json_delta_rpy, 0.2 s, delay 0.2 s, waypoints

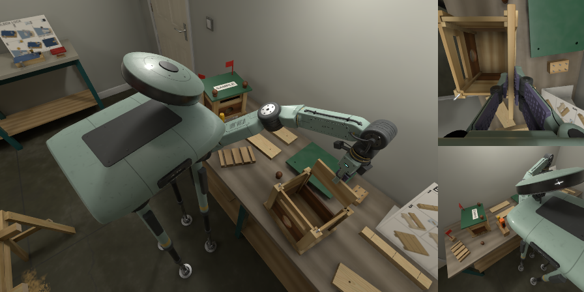R 442 -549 293, 1 2 -100, 95 -30 1, 10. Base. Camera -158 -502 957, 46 45 -76, 69 -72 0

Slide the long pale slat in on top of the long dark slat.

{"arm": {"position": {"x": -0.2, "y": -1.4, "z": -4.2}, "rotation": {"roll": 0.1, "pitch": -0.1, "yaw": 0.2}, "grip": 0.06}, "base": {"forward": 0.0, "left": 0.3, "turn_left": 0.0}}
